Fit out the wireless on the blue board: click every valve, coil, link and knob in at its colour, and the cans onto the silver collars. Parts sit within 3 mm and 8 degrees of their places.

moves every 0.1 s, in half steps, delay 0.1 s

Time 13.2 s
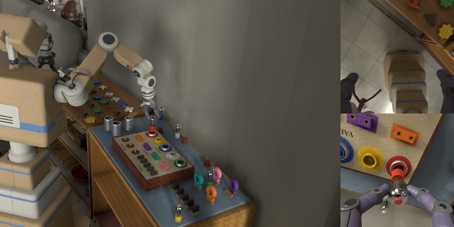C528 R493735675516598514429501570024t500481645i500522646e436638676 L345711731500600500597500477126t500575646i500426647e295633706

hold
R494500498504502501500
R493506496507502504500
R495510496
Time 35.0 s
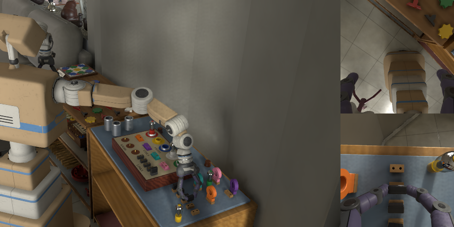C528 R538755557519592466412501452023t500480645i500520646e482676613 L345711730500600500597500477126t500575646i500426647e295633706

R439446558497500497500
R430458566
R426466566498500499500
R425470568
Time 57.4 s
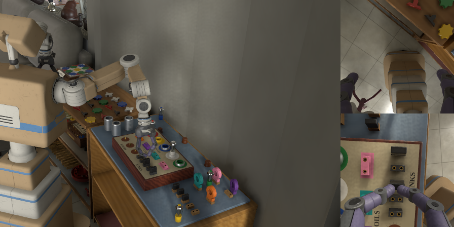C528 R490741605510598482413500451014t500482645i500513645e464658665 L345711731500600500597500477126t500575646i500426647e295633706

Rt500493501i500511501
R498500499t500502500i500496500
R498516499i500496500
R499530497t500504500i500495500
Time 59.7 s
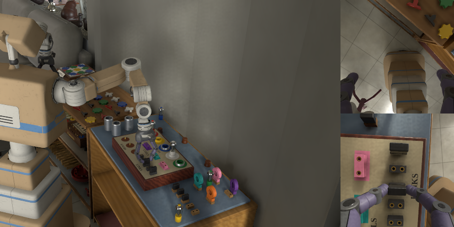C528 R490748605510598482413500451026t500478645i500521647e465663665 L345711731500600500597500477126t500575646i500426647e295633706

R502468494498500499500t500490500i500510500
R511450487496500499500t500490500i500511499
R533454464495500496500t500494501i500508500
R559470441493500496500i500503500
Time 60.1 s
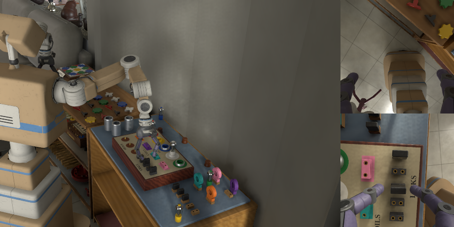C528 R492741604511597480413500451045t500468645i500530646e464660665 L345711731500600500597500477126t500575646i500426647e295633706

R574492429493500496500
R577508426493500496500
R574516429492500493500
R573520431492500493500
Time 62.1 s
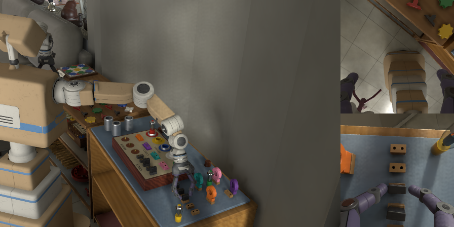C528 R534763565519592466413500451032t500477646i500526647e482675622 L345711731500600500597500477126t500575646i500426647e295633706

Rt500506500i500495500
R496496499t500500499i500499500
Rt500512495i500484494
Rt500523489i500468485
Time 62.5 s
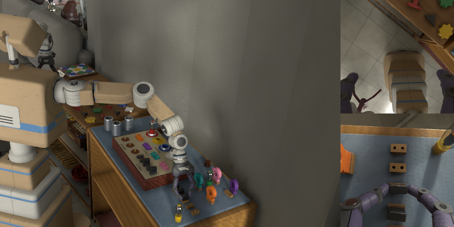C528 R534763565519592466413500451026t500480646i500522646e482675622 L345711731500600500597500477126t500575646i500426647e295633706

R498494499t500531484i500458476
R496476499
R494458500
R482446511
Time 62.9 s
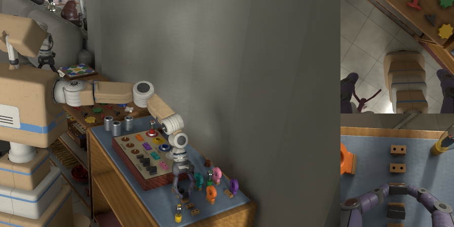C528 R534760565519592466413500451023t500482645i500521646e482674623 L345711731500600500597500477126t500575646i500426647e295633706

R467436525
R452442537502500501500
R441450546
R438456549
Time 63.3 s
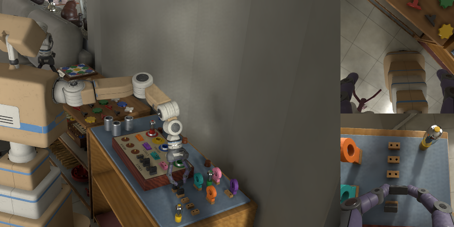C528 R526748571520592466413501451023t500482645i500521646e481669634 L345711731500600500597500477126t500575646i500426647e295633706

R438458549
R435460550
R433462550e464476566
R433466552
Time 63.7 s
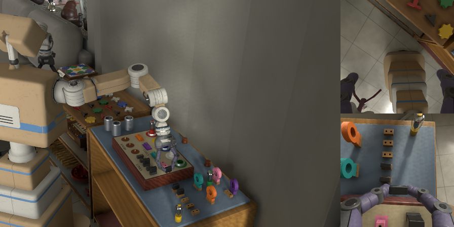C528 R511738584520592466413501451023t500482645i500521646e473663654 L345711731500600500597500477126t500575646i500426647e295633706

R430472553501502504500
R431490551
R436508547
R453528533
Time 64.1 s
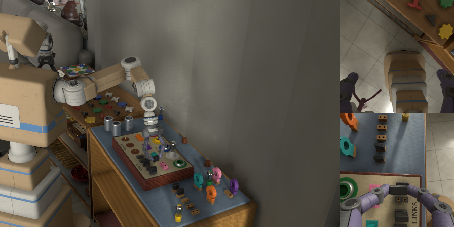C528 R499736594519592466413500451023t500482645i500521646e466661664 L345711731500600500597500477126t500575646i500426647e295633706

R476536515
R491524503
hold
hold
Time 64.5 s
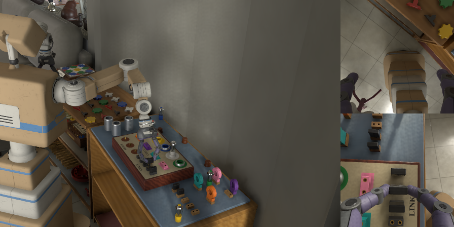C528 R495742598518592466413499451023t500482645i500521646e462665669 L345711731500600500597500477126t500575646i500426647e295633706

hold
R497510501496500505500
R497522503493500508500
R497526501494500504500
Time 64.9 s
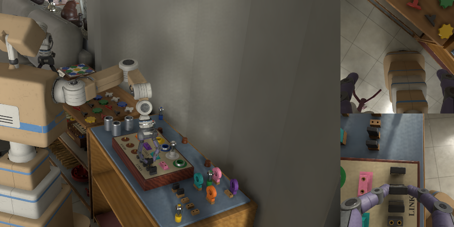C528 R494744598516592465413496452023t500482645i500521646e462666670 L345711731500600500597500477126t500575646i500426647e295633706

R498522499
R496512499
hold
hold
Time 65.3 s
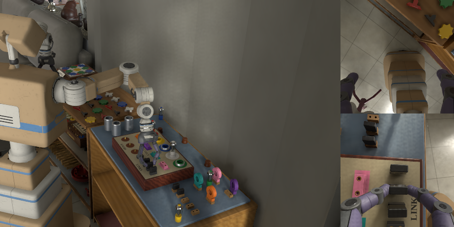C528 R494748599515592463413495452023t500482645i500521646e461670671 L345711731500600500597500477126t500575646i500426647e295633706

R497508497
R497520497
R497528497t500528486i500458476
R497534497
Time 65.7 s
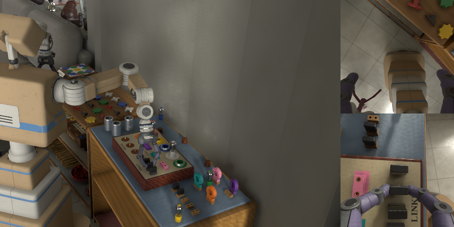C528 R494749598516591462413495451023t500482645i500521645e462672671 L345711731500600500597500477126t500575646i500426647e295633706

R497530497t500529486i500459478
hold
hold
R496506499
R496496501
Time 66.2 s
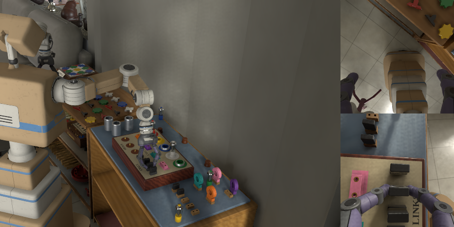C528 R495751598516591462413495452023t500482645i500521645e462673671 L345711731500600500597500477126t500575646i500426647e296633706

R496494501
R496494501
hold
R496494499
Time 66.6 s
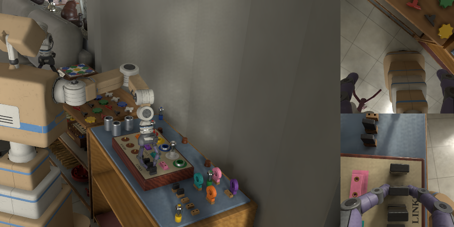C528 R494750598515592463413495452023t500482645i500521646e462672671 L345711731500600500597500477126t500575646i500426647e295633706

hold
hold
R496496499t500516494i500477491
R496498499t500499500i500499500
R498494499t500498500i500502500
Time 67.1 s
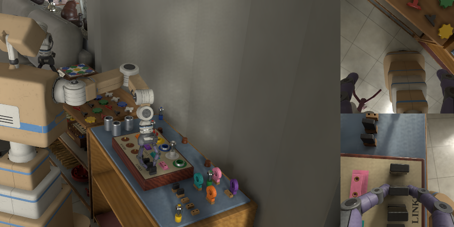C528 R494750598515592463413495452024t500481645i500521646e462672671 L345711731500600500597500477126t500575646i500426647e295633706

R498488499t500496500i500504500
R501468496502500501500t500490500i500509500
R507448492504500501500t500489500i500510500
R529446476508500502500t500493500i500506500
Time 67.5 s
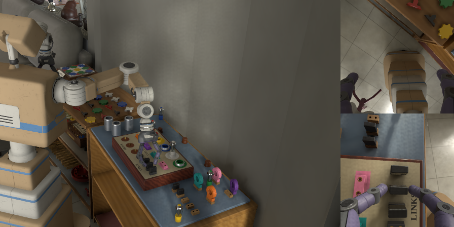C528 R495746598514592464413495452038t500473646i500528646e462670671 L345711731500600500597500477126t500575646i500426647e295633706

R553460459510500503500t500497500i500502500
R567492448510500501500
R572520446510500501500
R572536446510500501500
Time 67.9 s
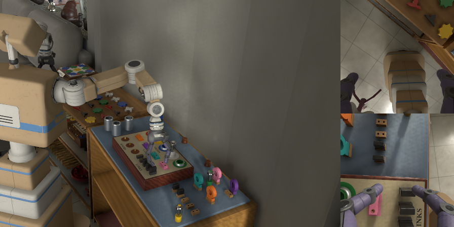C528 R509742588512595471413496451047t500468646i500532646e473663653 L345711730500600500597500477126t500575646i500426647e295633706

R572542448510500501500
R569542449511500499500
R567544450511500499500
R555540459509500499500
